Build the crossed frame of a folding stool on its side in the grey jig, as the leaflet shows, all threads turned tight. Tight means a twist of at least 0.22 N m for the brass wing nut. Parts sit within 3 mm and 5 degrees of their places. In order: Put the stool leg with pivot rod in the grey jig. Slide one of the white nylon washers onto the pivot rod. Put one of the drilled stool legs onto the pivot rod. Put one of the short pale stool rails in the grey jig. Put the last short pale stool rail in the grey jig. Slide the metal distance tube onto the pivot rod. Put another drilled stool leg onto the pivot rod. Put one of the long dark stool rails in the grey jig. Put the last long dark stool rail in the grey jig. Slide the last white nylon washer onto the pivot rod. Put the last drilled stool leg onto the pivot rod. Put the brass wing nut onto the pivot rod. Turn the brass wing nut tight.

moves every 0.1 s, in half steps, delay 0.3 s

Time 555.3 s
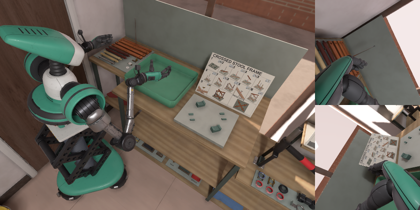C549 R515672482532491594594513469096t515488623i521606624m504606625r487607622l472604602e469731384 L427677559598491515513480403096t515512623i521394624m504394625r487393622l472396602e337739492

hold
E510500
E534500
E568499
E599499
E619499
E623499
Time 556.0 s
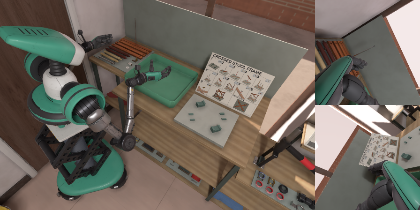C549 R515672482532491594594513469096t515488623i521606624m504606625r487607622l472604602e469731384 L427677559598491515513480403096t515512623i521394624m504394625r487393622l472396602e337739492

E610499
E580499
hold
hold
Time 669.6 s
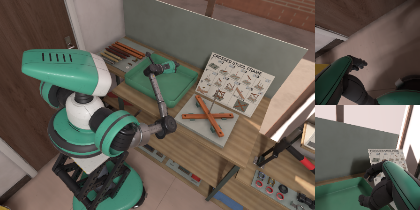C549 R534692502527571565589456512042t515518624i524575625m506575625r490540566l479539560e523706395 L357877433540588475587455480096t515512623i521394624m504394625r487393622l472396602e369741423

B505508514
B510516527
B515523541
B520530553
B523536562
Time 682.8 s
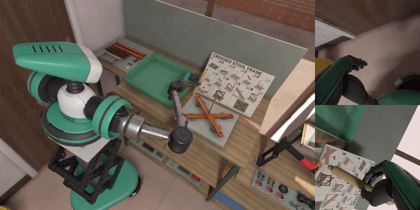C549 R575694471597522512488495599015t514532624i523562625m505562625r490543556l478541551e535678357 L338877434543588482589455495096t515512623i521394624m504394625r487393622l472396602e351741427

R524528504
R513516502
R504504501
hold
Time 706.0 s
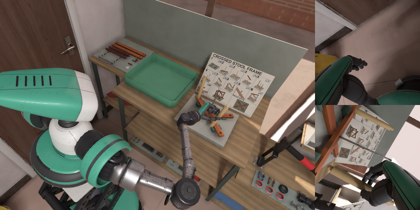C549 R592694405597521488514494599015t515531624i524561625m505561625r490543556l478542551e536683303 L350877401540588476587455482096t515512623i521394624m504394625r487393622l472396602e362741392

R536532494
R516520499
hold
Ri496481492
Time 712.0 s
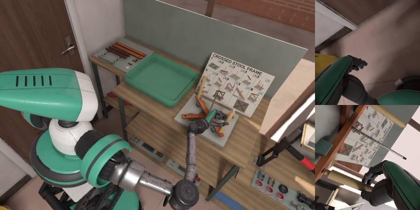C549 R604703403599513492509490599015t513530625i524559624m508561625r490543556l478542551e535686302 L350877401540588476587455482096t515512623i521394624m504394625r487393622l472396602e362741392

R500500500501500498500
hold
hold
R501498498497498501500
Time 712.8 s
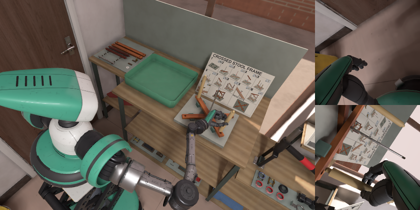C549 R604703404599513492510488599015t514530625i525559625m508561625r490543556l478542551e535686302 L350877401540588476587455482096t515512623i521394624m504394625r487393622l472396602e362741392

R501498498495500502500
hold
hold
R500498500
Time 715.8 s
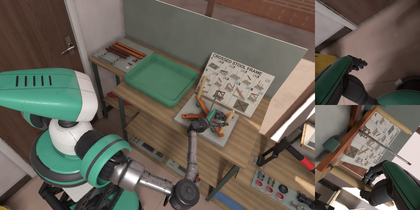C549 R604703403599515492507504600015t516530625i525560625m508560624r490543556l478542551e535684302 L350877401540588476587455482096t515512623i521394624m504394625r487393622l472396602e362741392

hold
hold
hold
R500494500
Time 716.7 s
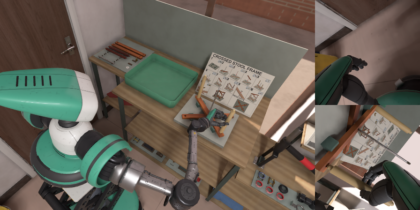C549 R605702403599515492508505600015t516530625i525560625m508560624r490543556l478542551e535684302 L350877401540588476587455482096t515512623i521394624m504394625r487393622l472396602e362741392

R499500502
hold
Rt504537483i496484494
R498502499
R498504499
R500504500
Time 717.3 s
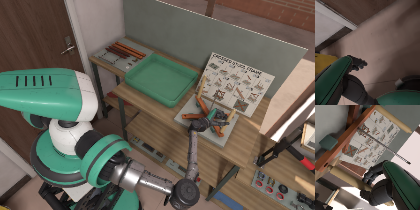C549 R605702404599514492508504600015t516530625i525560625m508560624r490543556l478542551e535684302 L350877401540588476587455482096t515512623i521394624m504394625r487393622l472396602e362741392

R499504502
R499504502
R500504500
R500504500
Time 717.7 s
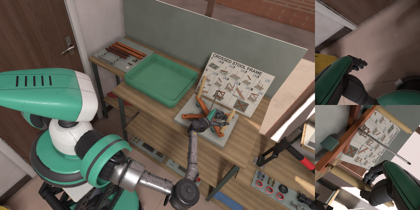C549 R605703404599513492508504600015t516530625i523561625m508560624r490543556l478542551e535685302 L350877401540588476587455482096t515512623i521394624m504394625r487393622l472396602e362741392

R498506499
R500500500
hold
hold
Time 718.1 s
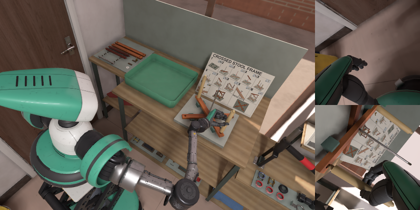C549 R605704404599513492508504600015t516530625i523561625m508560624r490543556l478542551e535685303 L350877401540588476587455482096t515512623i521394624m504394625r487393622l472396602e362741392

hold
hold
hold
R500498500
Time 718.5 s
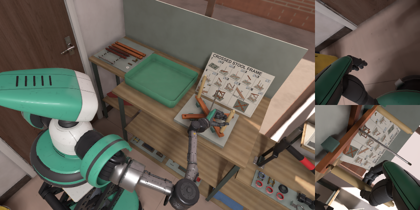C549 R605704404599514492508504600015t516530625i523561625m508560624r490543556l478542551e535685303 L350877401540588476587455482096t515512623i521394624m504394625r487393622l472396602e362741392

R500494500
R498488499
R496488498499500502500t503537483
R495494496497500503500
R495498496497500503500
R495500496498500504500
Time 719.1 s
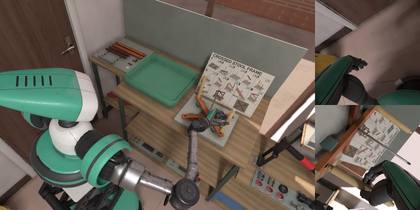C549 R605702404599514492508504600015t516530625i523561625m508560624r490543556l478542551e535685302 L350877401540588476587455482096t515512623i521394624m504394625r487393622l472396602e362741392

hold
hold
hold
R500502500501500498500
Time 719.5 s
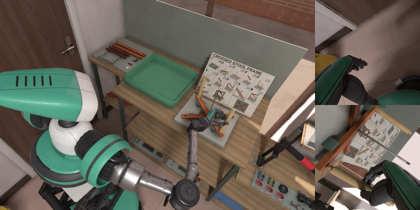C549 R604702403598516492507506600015t515530625i523561625m508560625r490543556l478542551e535684302 L350877401540588476587455482096t515512623i521394624m504394625r487393622l472396602e362741392

R497504501503500497500
hold
hold
hold
hold
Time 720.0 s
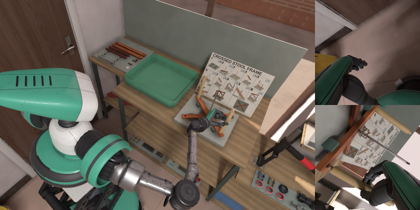C549 R604703403599515492507504600015t515530625i523561625m508560625r490543556l478542551e535684301 L350877401540588476587455482096t515512623i521394624m504394625r487393622l472396602e362741392

R503498499502500501500
R503500499i498485494
hold
R500504500
R500504500
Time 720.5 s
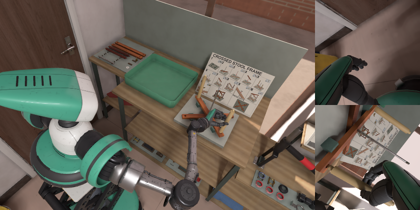C549 R604703403598516492507503600015t515530625i523561625m508560625r490543556l478542551e535684301 L350877401540588476587455482096t515512623i521394624m504394625r487393622l472396602e362741392

R500506500
R500506500
R500506500
R500508500
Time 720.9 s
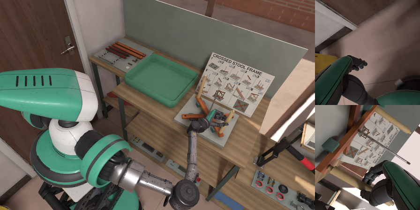C549 R604703403598516492507503600015t515530625i523561625m508561625r490543556l478542551e535684301 L350877401540588476587455482096t515512623i521394624m504394625r487393622l472396602e362741392

R500500500
hold
hold
hold
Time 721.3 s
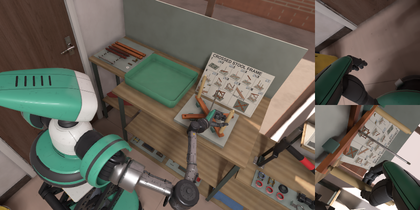C549 R604704403599515492507503600015t514530624i523560625m508561625r490543556l478542551e535685302 L350877401540588476587455482096t515512623i521394624m504394625r487393622l472396602e362741392

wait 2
R502494501
R504488502
R508490502t505537483m497483492
R510496502502500501500
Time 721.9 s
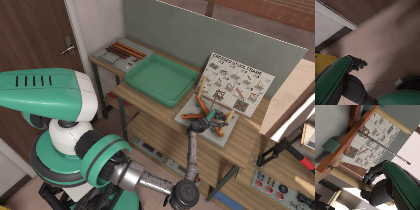C549 R604704403598516492507503600015t515530624i523560625m508561625r490543556l478542551e535684302 L350877401540588476587455482096t515512623i521394624m504394625r487393622l472396602e362741392

hold
Rm501486493
hold
hold
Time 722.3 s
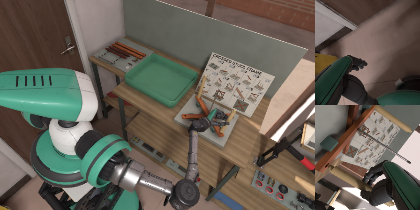C549 R605703403598516492508503600015t515530624i523561625m505560625r490543556l478542551e535684302 L350877401540588476587455482096t515512623i521394624m504394625r487393622l472396602e362741392

R500500500499500497500t504536483m499484492
R500502500496500494500
R499502502496500494500
R497502501496500494500
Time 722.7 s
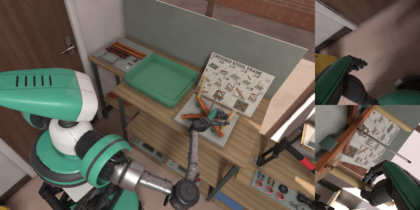C549 R606702404598516492507503600015t515531624i523561625m507561625r490543556l478542551e535684302 L350877401540588476587455482096t515512623i521394624m504394625r487393622l472396602e362741392

hold
hold
hold
R500498500501500503500
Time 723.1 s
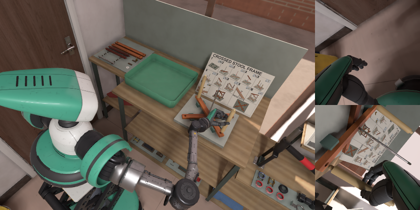C549 R606703404599512492508504600015t515531624i523561625m506561625r490543556l478542551e535685303 L350877401540588476587455482096t515512623i521394624m504394625r487393622l472396602e362741392

R502498501501500507500
R503496499501500507500
R501496498500500504500
R500498500501500503500
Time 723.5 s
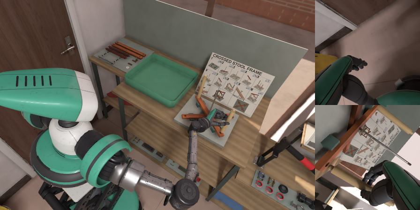C549 R605703404599512492508505600015t515531624i523561625m506561625r490543556l478542551e535685303 L350877401540588476587455482096t515512623i521394624m504394625r487393622l472396602e362741392

hold
hold
hold
hold
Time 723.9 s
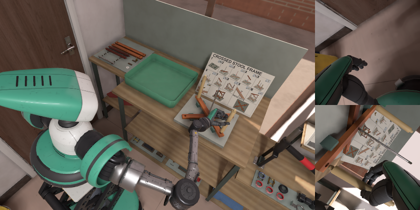C549 R606703404598516492507505600015t515531624i523561625m506561625r490543556l478542551e535684303 L350877401540588476587455482096t515512623i521394624m504394625r487393622l472396602e362741392

R499500497
R499502497498500499500
R500504500
R500504500
R500504500
R500504500
R500506500
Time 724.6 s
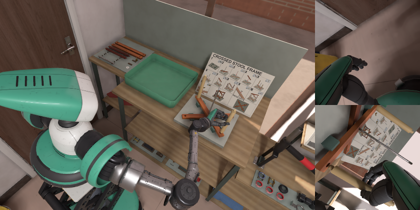C549 R606703403598516492507505600015t515531624i523561625m506561625r490543556l478542551e535685303 L350877401540588476587455482096t515512623i521394624m504394625r487393622l472396602e362741392

R500508500
R500500500
hold
hold
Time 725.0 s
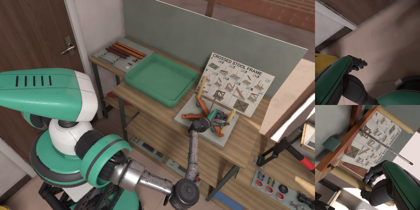C549 R606704404598515492507505600015t514531624i523561625m505561625r490543556l478542551e535685303 L350877401540588476587455482096t515512623i521394624m504394625r487393622l472396602e362741392

hold
hold
hold
R500494500
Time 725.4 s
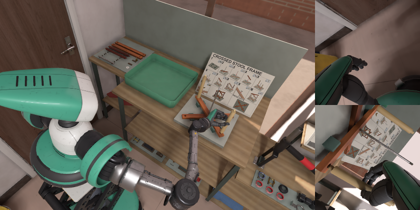C549 R606704404598516492507505600015t514531624i523561625m505561625r490543556l478542551e535685303 L350877401540588476587455482096t515512623i521394624m504394625r487393622l472396602e362741392

R500490500
R496490498502500501500t503536483
R492494498
R492498498
hold
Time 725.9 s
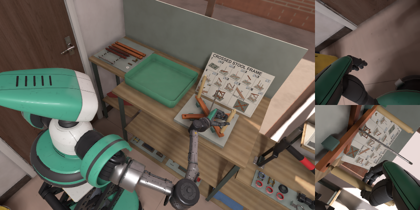C549 R606703404598516492507505600015t514531624i523561625m505561625r490543556l478542551e535685303 L350877401540588476587455482096t515512623i521394624m504394625r487393622l472396602e362741392

hold
hold
R503500499503500499500
hold
R501502498503502499500
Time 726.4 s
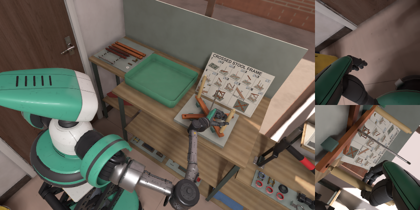C549 R604703403598516492507505600015t514531624i523561625m505561625r490543556l478542551e535684302 L350877401540588476587455482096t515512623i521394624m504394625r487393622l472396602e362741392

hold
hold
hold
hold
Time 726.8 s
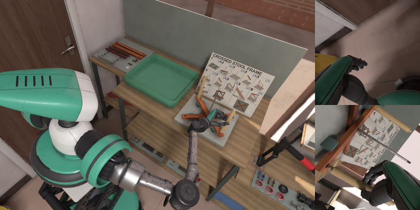C549 R605703403598516492508503600015t514531624i523561625m505561625r490543556l478542551e535685302 L350877401540588476587455482096t515512623i521394624m504394625r487393622l472396602e362741392

R497500501500498500500
R497502501
hold
R500504500
R500504500
R500506500
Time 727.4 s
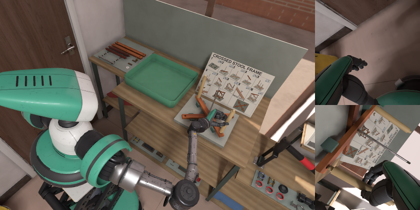C549 R604703403598516492507503600015t514531624i523561625m505561625r490543556l478542551e535685302 L350877401540588476587455482096t515512623i521394624m504394625r487393622l472396602e362741392

R500504500
R500504500
R500506500
R499508502
